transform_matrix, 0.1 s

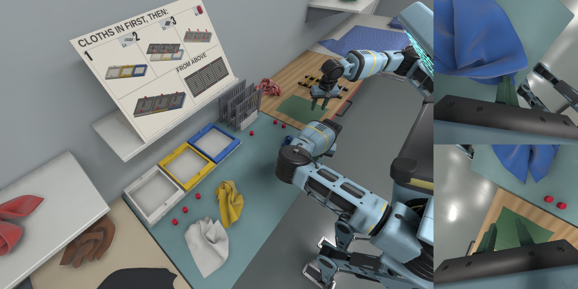R 499 -292 140, -1 0 -100, 77 64 -1, 39. L 376 -83 14, 0 1 -100, -95 -31 0, 0. Base. Camera 282 596 821, 50 -42 -76, -71 -69 -9
right matrix: -0.643 0.766 -0.008 0.499 0.766 0.643 -0.001 -0.292 0.004 -0.007 -1.000 0.140; gripper: 0.039
left matrix: 0.314 -0.949 -0.004 0.376 -0.949 -0.314 0.010 -0.083 -0.011 0.000 -1.000 0.014; gripper: 0.000
base: 0.000 0.000 0.000

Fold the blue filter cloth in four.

right matrix: -0.643 0.766 -0.008 0.500 0.766 0.643 -0.001 -0.292 0.004 -0.007 -1.000 0.140
left matrix: 0.314 -0.949 -0.003 0.377 -0.949 -0.314 0.012 -0.082 -0.013 -0.001 -1.000 0.014
